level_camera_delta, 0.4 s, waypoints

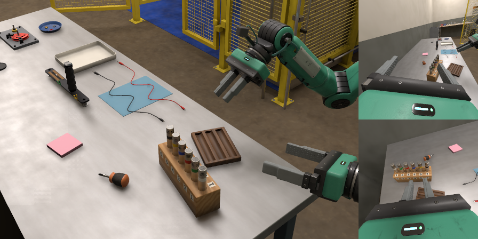R 101 665 1001, -68 57 -47, -57 0 82, 26. L 177 566 636, -84 7 53, 52 32 79, 110. Camera 874, -1 60 80, 100 2 0

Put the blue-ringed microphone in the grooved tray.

R467528434508513486500 L500500499500500500500
